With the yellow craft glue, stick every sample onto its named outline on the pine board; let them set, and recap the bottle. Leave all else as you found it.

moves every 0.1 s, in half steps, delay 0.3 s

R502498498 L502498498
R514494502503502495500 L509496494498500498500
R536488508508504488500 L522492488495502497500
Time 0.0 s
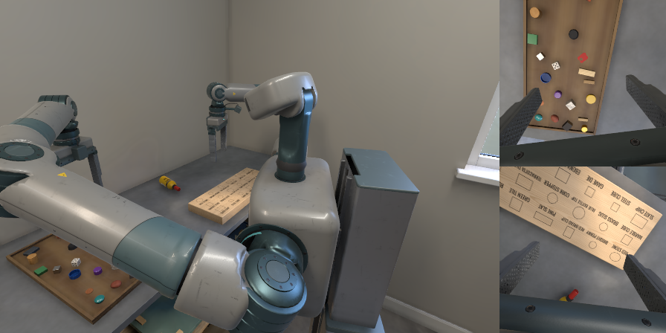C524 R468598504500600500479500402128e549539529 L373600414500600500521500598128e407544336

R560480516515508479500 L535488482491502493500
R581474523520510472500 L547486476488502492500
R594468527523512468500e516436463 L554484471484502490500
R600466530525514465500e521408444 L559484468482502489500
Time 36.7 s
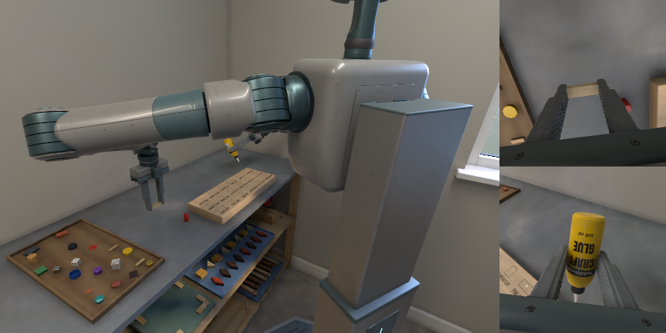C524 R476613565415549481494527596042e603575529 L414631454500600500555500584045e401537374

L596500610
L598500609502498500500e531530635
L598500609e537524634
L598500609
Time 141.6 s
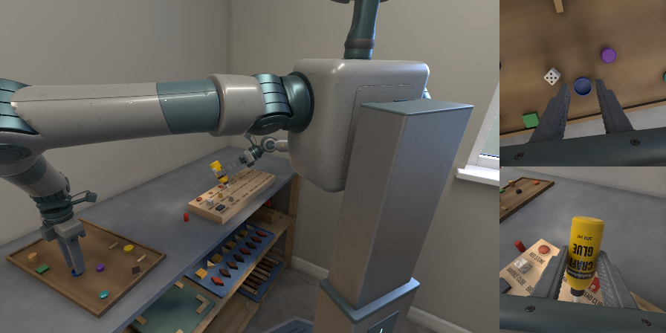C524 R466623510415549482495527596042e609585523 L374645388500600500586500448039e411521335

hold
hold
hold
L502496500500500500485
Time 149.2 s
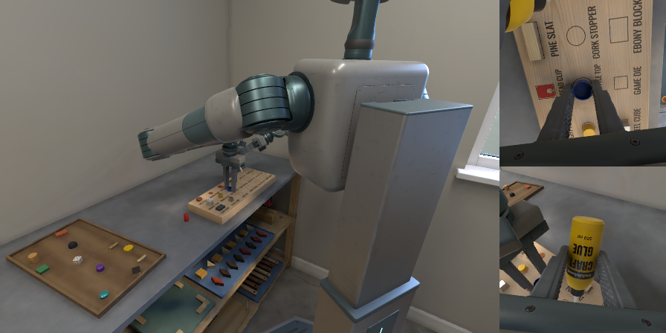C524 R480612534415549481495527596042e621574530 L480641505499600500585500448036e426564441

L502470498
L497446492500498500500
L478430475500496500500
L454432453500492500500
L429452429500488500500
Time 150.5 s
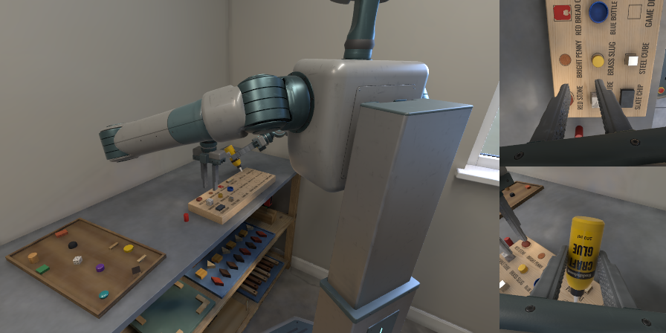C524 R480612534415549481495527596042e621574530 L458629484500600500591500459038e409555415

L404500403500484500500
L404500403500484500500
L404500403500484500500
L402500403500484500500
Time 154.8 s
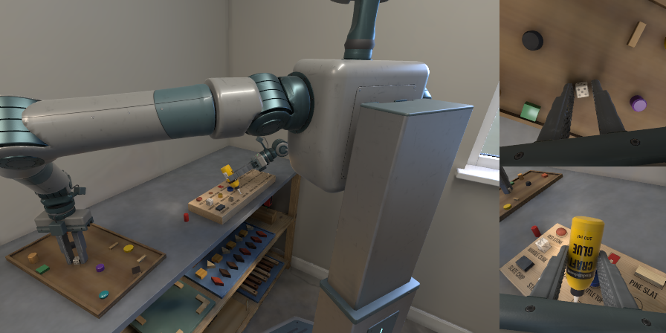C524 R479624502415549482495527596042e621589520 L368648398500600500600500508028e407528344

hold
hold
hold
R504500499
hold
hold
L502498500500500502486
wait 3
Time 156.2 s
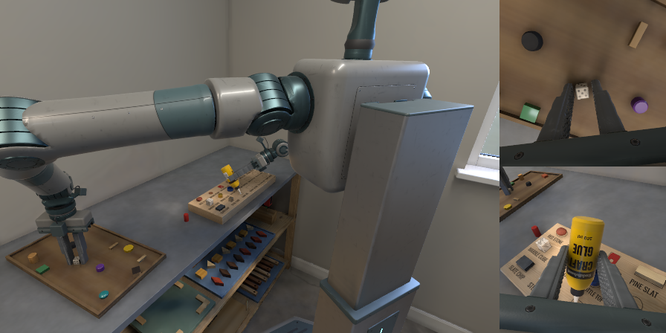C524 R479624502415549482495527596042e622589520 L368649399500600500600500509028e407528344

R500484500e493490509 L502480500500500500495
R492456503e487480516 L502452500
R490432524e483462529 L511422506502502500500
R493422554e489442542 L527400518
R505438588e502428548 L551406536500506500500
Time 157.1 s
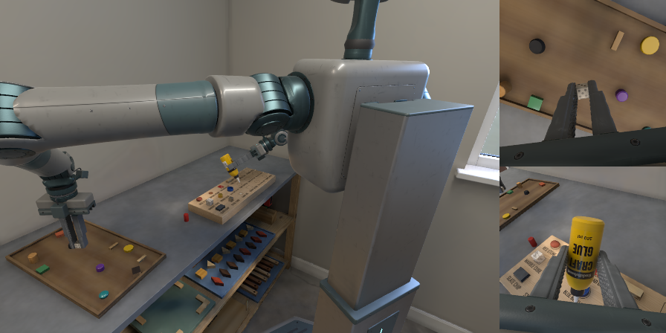C524 R478613511415550482495527596042e620581526 L373633402499600500600501507017e409521339

R518494584 L614500588500516500500
R515496554 L614500588500518500500
R509496529 L614500588500518500500
L615500590502518500500e478548573
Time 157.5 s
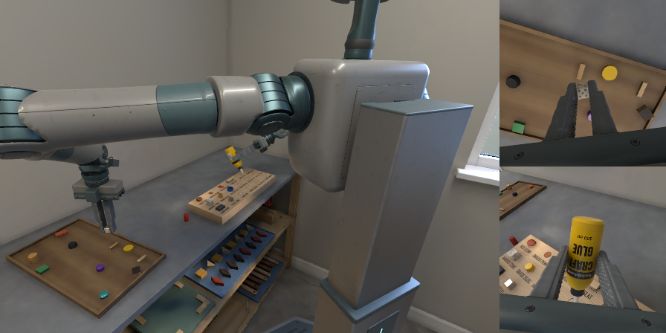C524 R482612532415549482495527596042e623573531 L390630416500600500600500497017e408523341

L613502591502516500500e477546583
L613500591502516500500e479548593
L613500591500516498500e482556600
L614500588500518498500e488562608
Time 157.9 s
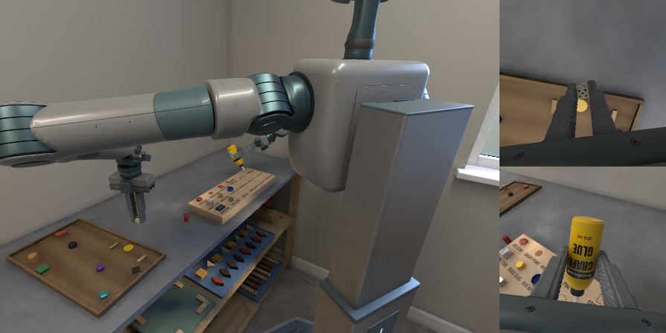C524 R483612537415549482495527596042e624572531 L409631430500600500599500487017e405530350

L615500590500518500500e491560615
L614502588500518500500
L615500590502516500500
L614500588500516500500
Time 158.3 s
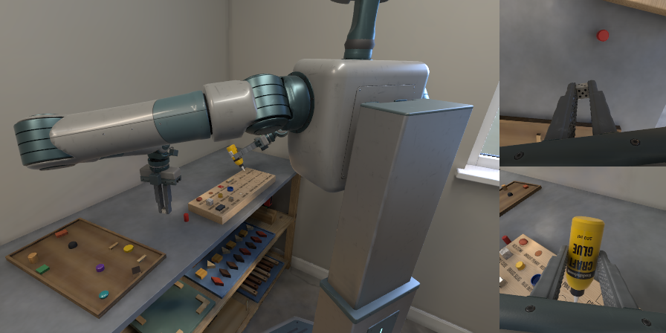C524 R483612537415549482495527596042e624572531 L427631445500600500597500478017e402538365

L615500590502516500500
L615500590502518500500
L615500590502518500500
L614500588500518500500e545544645
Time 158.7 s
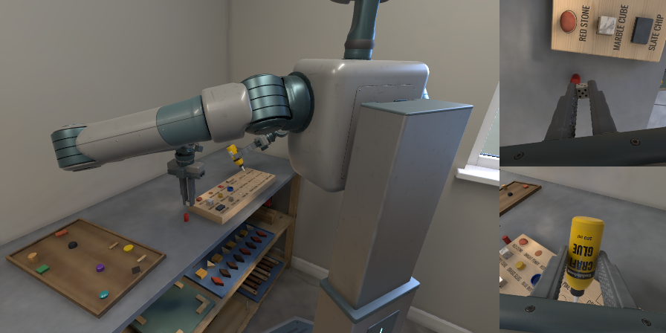C524 R483612537415549482495527596042e624572531 L445632460500600500595500469017e402548385

L614500588500516500500e551536644
L614500588500516500500
L615500590502516500500
L610500585502516500500
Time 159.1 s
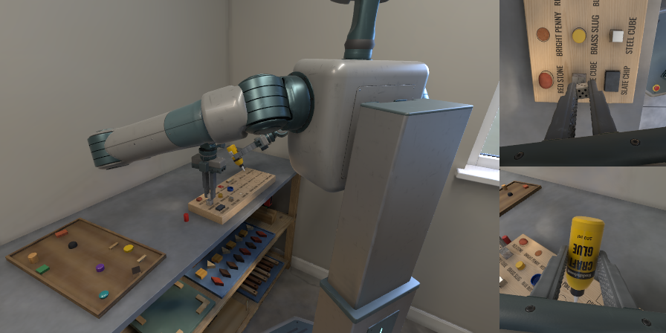C524 R483612537415549482495527596042e624572531 L464632475500600500591500459017e408557407

L601500580502516500500
L586498567502514500500
L568498551
L546498533502506500500
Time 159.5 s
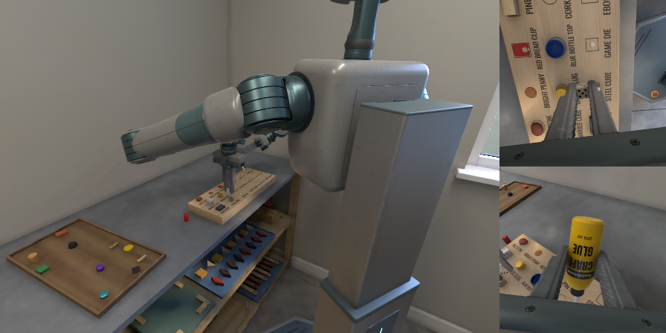C524 R483612537415549482495527596042e624572531 L482633490500600500587500451017e418562430

L525500518
L511500506500502500500
hold
R502498498 L502498498
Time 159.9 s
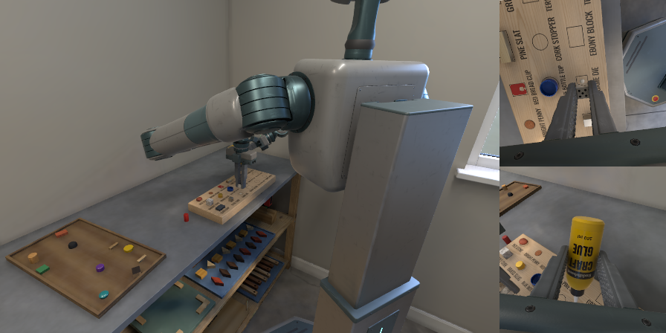C524 R483612537415549482495527596042e624572531 L493633498500600501584500446017e427564443

hold
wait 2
R499496496 L499498496
L497500496
hold
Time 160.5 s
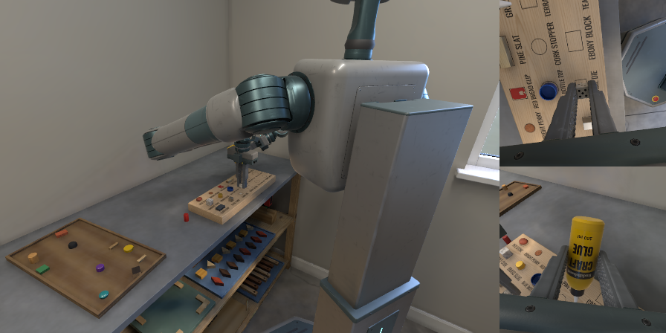C524 R483612537415549482495527596042e624572531 L494633499500600500584500446017e428565444

L499500496
hold
hold
L497516496
L495532495
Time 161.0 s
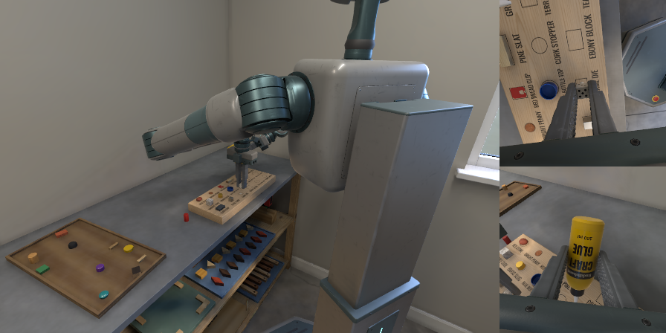C524 R483612537415549482495527596042e624572531 L493633498500600500584500446017e428565444

L495538495
L497532496
L498524498
L500520498
hold
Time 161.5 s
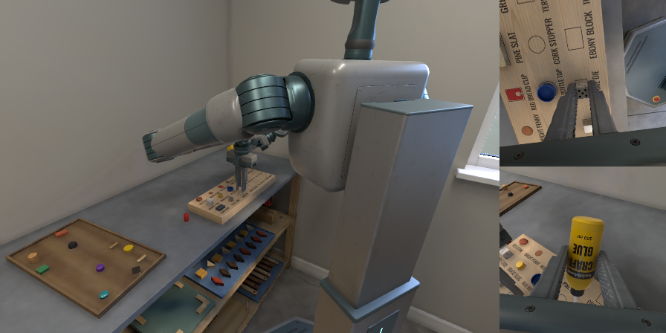C524 R483611537415549482495527596042e624572531 L493637498500600500584500446017e428567442

L502506498
hold
R500498498
hold
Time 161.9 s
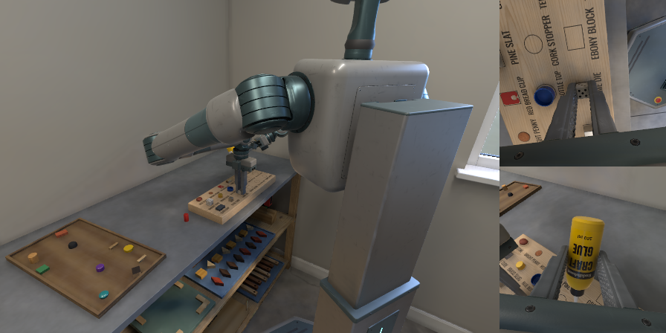C524 R483611537415549482495527596042e624572531 L492641498500600500584500446017e429569442

hold
L502500498498500500516
hold
hold
L500498498
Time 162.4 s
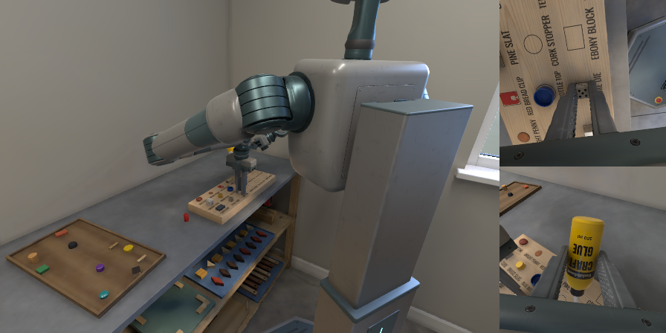C524 R483612537415549482495527596042e624572531 L492641498500600500584500446017e429569442

L500482498
L500454498e491472510
L486430488
L459424470
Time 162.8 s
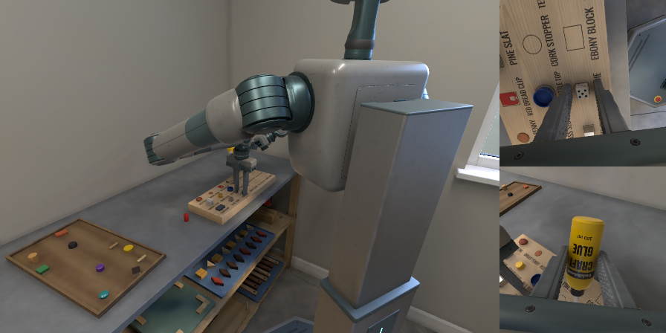C524 R483612537415549482495527596042e624572531 L492641498500600499584500446033e429569442

L427438451
L402464433
L388484426
L381496421500498500500
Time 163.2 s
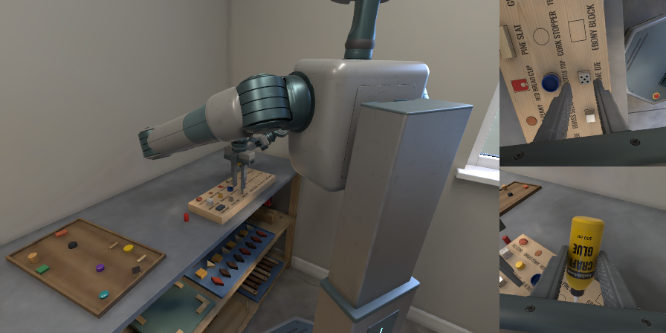C524 R483612537415549482495527596042e624572531 L489631496500600500584500446033e426563441

L381500419
L381500419
L381500419
L381500419e461456377
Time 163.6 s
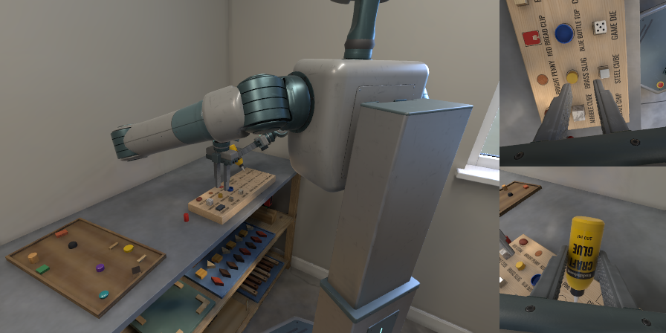C524 R482612537415549482495527596042e624572531 L470628484500600500584500446033e414558425

L381500419e468450380
L381500421e476454382
L379498421e485458385
L381500421e490456390
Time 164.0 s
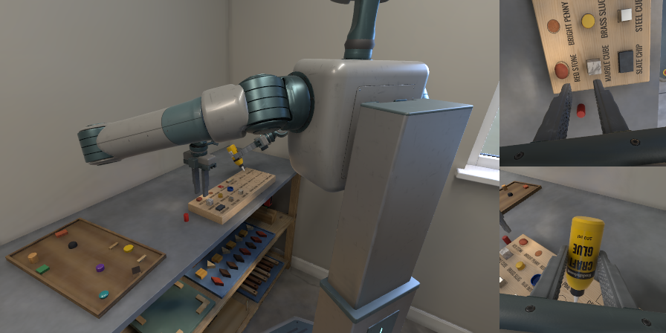C524 R482612537415549482495527596042e624572531 L450629471500600500584500446033e405552403

L381500421
L381500421
L381498421
L381498421
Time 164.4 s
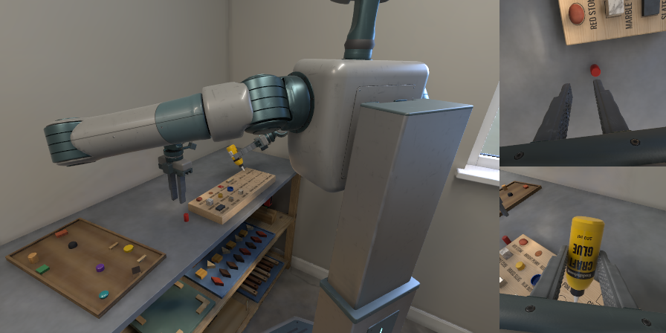C524 R482612537415549482495527596042e624572531 L430629459500600500584500446033e402544383

L381500421
L381500421500498502500
L381500421
L381498421
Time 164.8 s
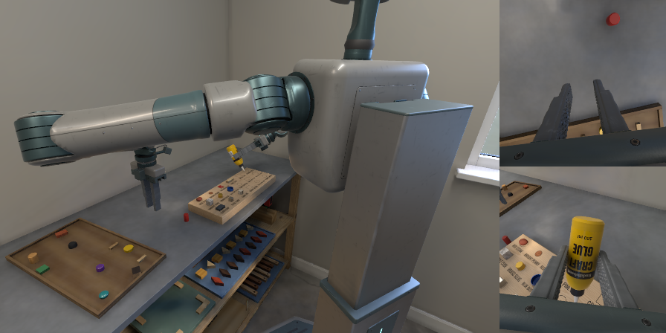C524 R482612537415549482495527596042e624572531 L410629446500600500584500446033e402537367

L381498421
L381498421
L383498420
L381498421
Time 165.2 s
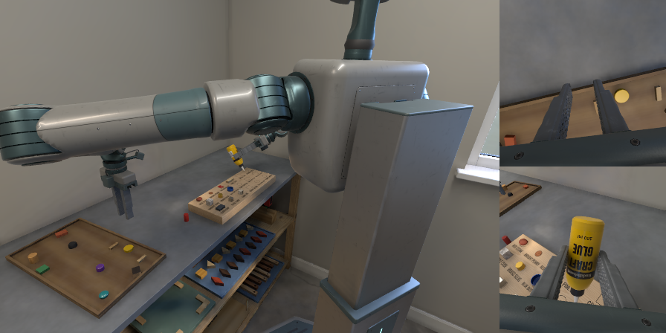C524 R482612537415549482495527596042e624572531 L390630433500600500585500447033e404532356

L381498421
L381500419
R492498487 L383504420
R472500468 L383512422498498502500
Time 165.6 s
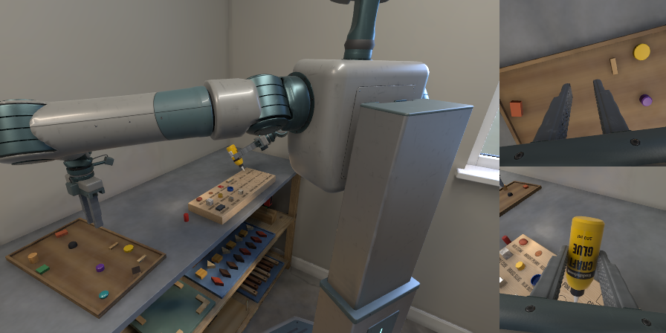C524 R482612537415549482495527596042e624572531 L370630421500600500585500447033e405529350

R457512450 L390522427
R454532441 L399536432e490534548
R465546447500498500500 L417542443e491536552
R486550464 L438538458e492534550
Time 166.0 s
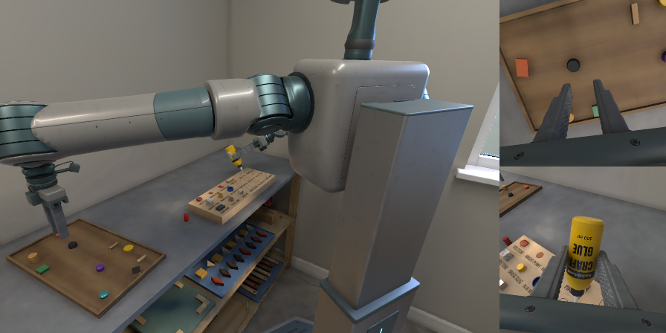C524 R480612534415549482495527596042e622573531 L350632408500600500585500448033e405530351

R503540479 L463526474
L484512487
hold
hold
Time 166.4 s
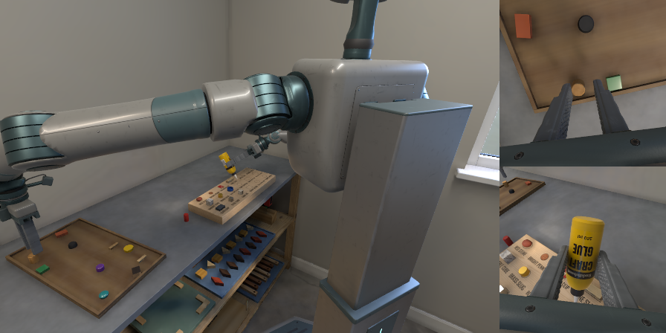C524 R474619527415549481495527596042e616576529 L336639399500600500585499448033e403535358

hold
hold
R502498500
R504498499
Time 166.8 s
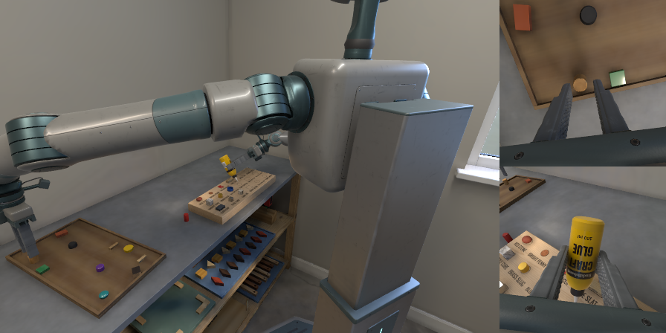C524 R475621526415549481495527596042e617578528 L334640398500600499585500448033e403537360

L504496501
L506494501
hold
hold
hold
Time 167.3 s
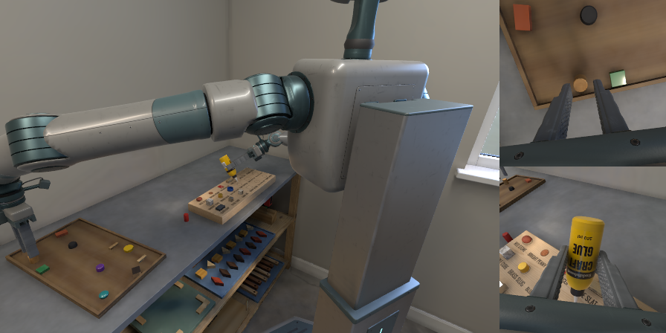C524 R475621526415549481495527596042e617578528 L334640398500600499585500448033e403537360

R506500497 L500512502502500500500
R510504496 L497526505
R511508496 L499536504
R511508496 L498534502
R511508496 L502530500
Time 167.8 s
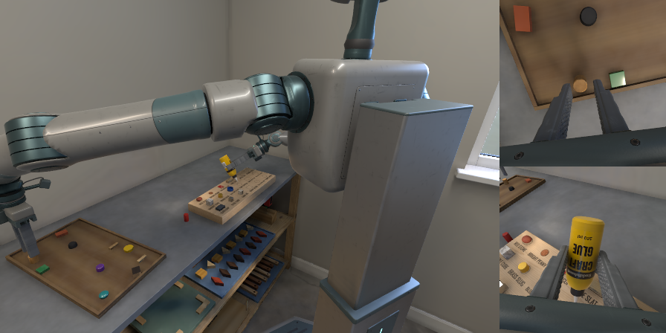C524 R475622526415549481495527596042e617578528 L334640399500600499585500448033e403537360

R511506496500502500500 L502526498500500500500
R510504496 L504516499
hold
L504500499
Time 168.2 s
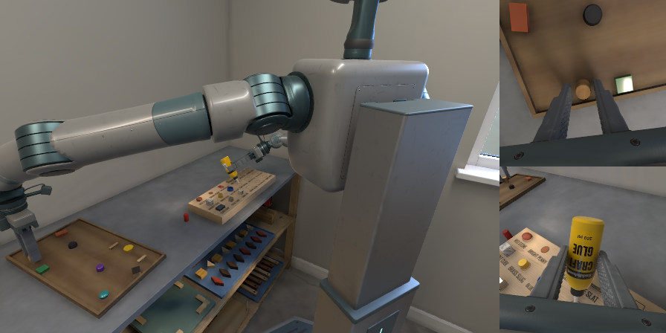C524 R476623526415549481495527596042e618579527 L334646399500600500585500448033e403541364

hold
hold
hold
L504496497500500500486
hold
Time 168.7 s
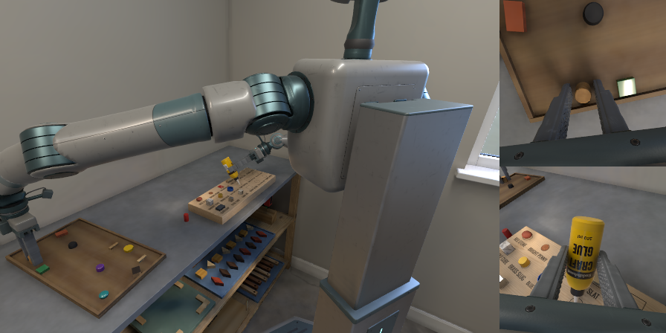C524 R477624525415549482495527596042e619579527 L334649399500600500585500448033e403543366

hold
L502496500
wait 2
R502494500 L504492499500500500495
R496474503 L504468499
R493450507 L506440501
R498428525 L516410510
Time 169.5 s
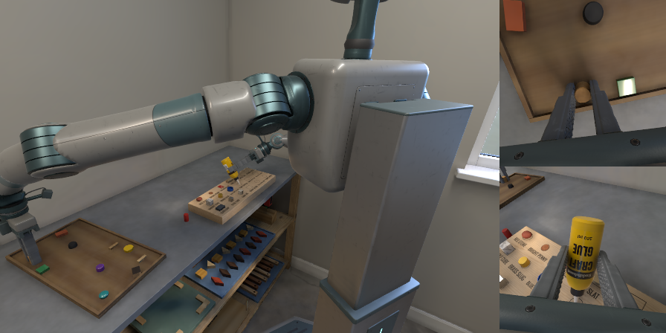C524 R477624525415549482495527596042e619579527 L334649399500600500585500448022e403543366

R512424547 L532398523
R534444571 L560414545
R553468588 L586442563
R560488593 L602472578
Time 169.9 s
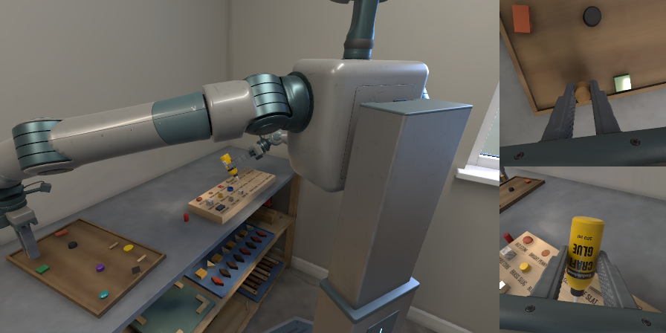C524 R476618527415550482496527596042e618577529 L334641400500600500585500448022e403539362

R557494588 L609488583
R546498567500500502500 L612496587
R535498549 L612498585
R521498527 L612500585
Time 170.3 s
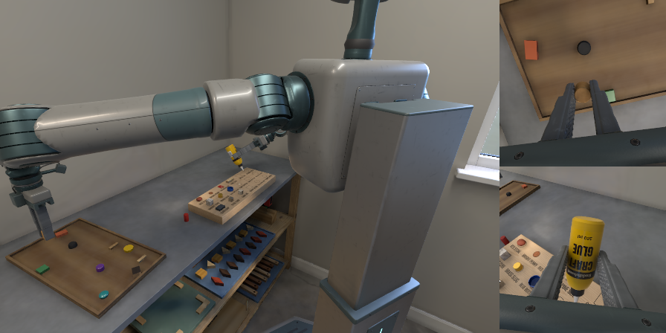C524 R483612540415550482495527596042e623572531 L346630409500600500585500448022e404531354

L612500585e492510528
R507498503 L612500585e492512534
L612500587e491514540
L612500585
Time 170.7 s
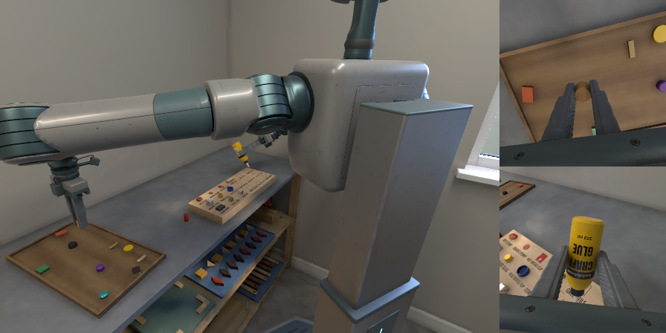C524 R489612549415549482495527596042e626573530 L364630423500600500585500448022e404531354

L612498585
L612498587
L612498585
L612500585
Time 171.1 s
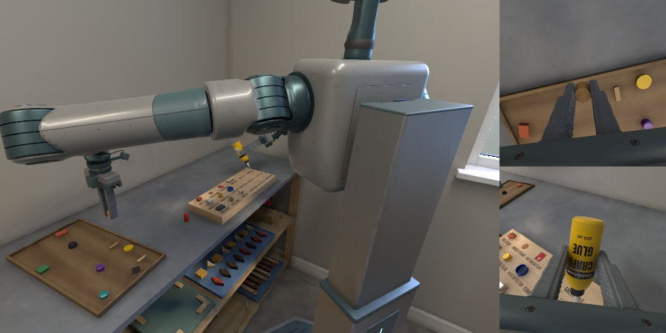C524 R489612550415549482495527596042e626573530 L382631437500600500585500448022e403533359

L612500585
L612500587e497534590
L612500585e500534597
L612500585e503532603
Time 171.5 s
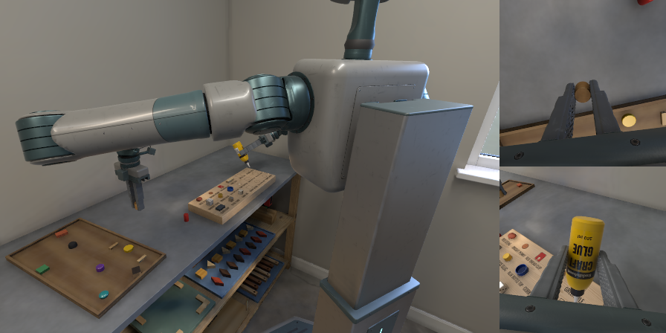C524 R489612550415549482495527596042e626573531 L400631451500600500585500448022e401538369

L610500585
L612498587
L612498585
L612498585
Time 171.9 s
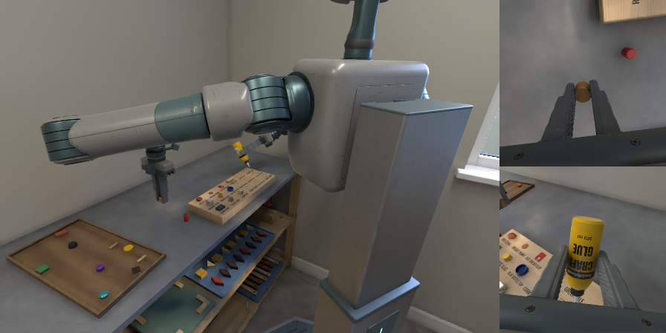C524 R489612550415549482495527596042e626573531 L418631465500600500585500448022e401543384

L612500585
L612500585e536528620
L612500587
L610500585
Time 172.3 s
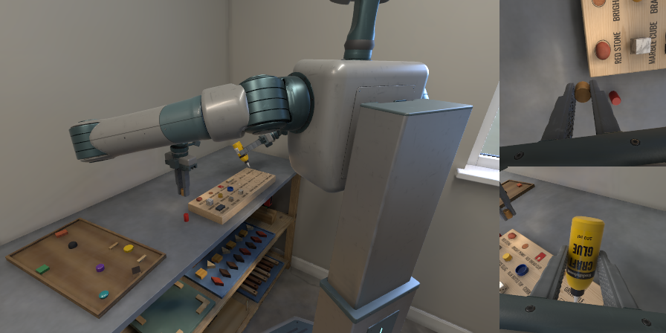C524 R489612550415549482495527596042e626573531 L436632479500600500585500448022e404549401

L612500585
L612500585
L612500585
L610500585
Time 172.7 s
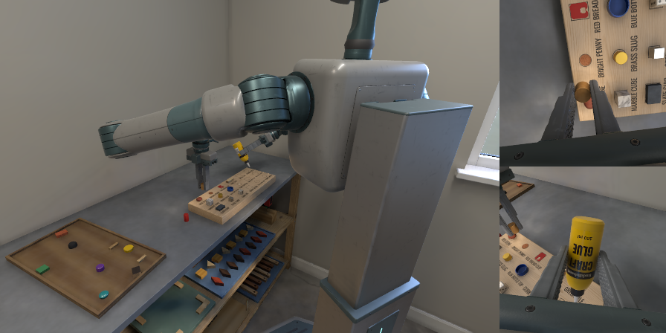C524 R489612550415549482495527596042e626573531 L454632493500600500585499448022e411554420

L609500583
L602498578e580508602
L593498570
L574498556
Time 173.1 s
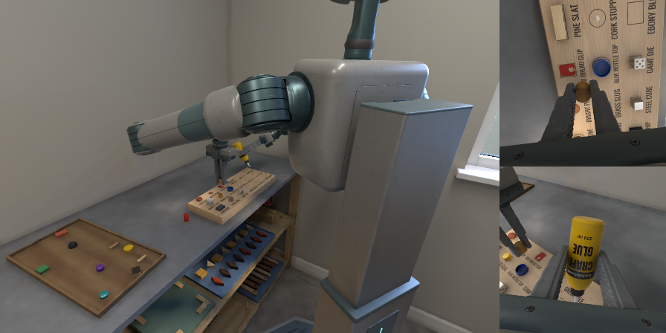C524 R489612550415549482495527596042e626573531 L472633507500600500585499448022e422558439

L553500540
L532498523
hold
L504498501
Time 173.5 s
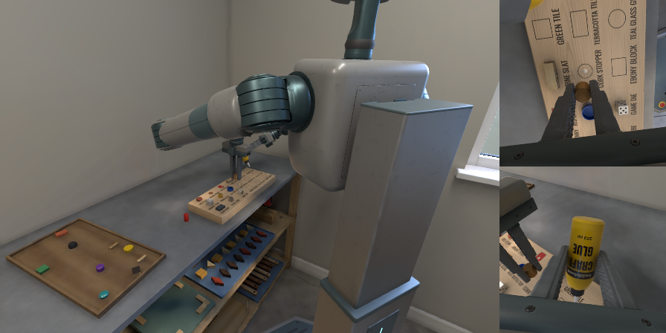C524 R489612550415549482495527596042e626572531 L488633519500600499585500448022e434559454

hold
hold
hold
hold
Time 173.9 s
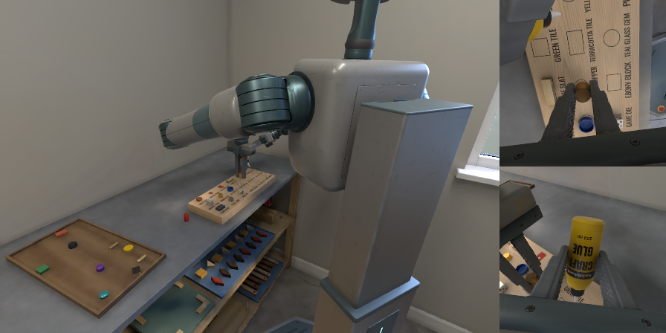C524 R489612550415549482495527596042e626572531 L492633523500600500585500448022e437560457

L497500496
L497500494
hold
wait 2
L497516494
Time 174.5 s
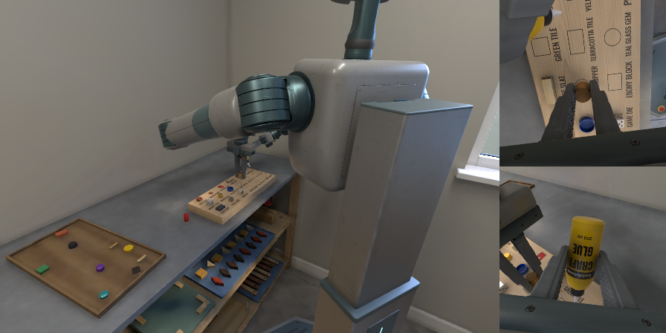C524 R489612550415549482495527596042e626572531 L491633522500600500585500448022e437560457

L492532491500500502500
L492538489
L494532491
L497524494
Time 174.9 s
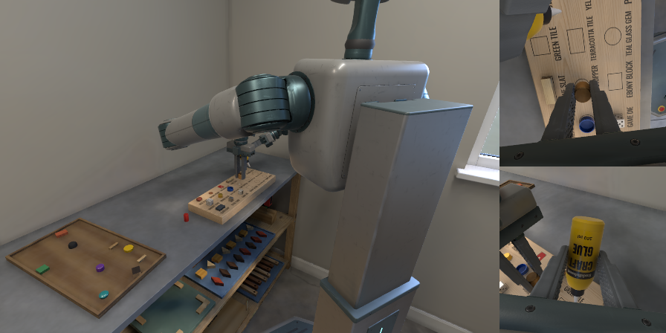C524 R489612550415549482495527596042e626572531 L491634522500600500585500448022e437560456

L499520496
hold
hold
L500500498
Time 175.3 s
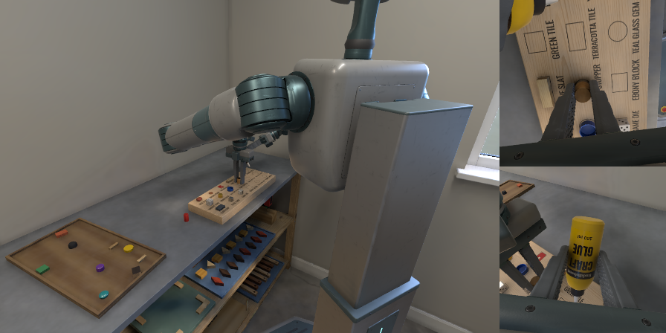C524 R489612550415549482495527596042e626572531 L490640521499600500585500448022e437563455

hold
hold
L500500498500500500510
hold
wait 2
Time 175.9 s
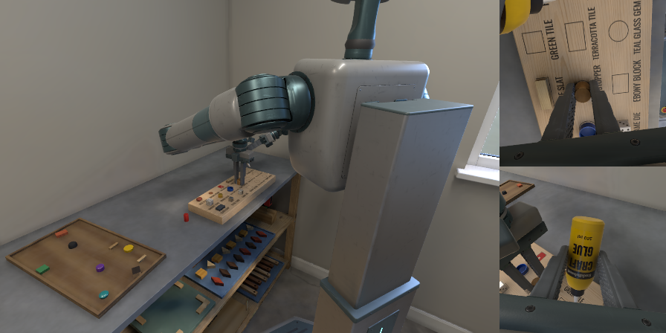C524 R489612550415549482495527596042e626572531 L490641521500600500585500448022e437564455

L500482498
L500454498
L491430481500496500500
L476424453500490500500
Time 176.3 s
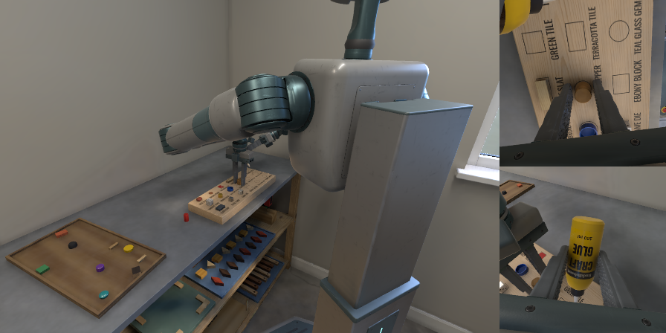C524 R489612550415549482495527596042e626573531 L490641521500600500585500448032e437564455

L458438420500484500500
L444464394500478500500e426484419
L435486377498474500500
L432498372498472500500
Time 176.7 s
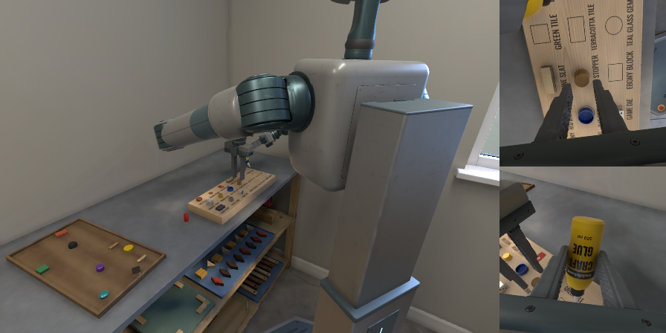C524 R490612550415549482495527596042e626572531 L488631518499600500587501450032e434560454

L431502370498472498500
L433502369498472498500
L433502369498472500500
L433502369498472500500
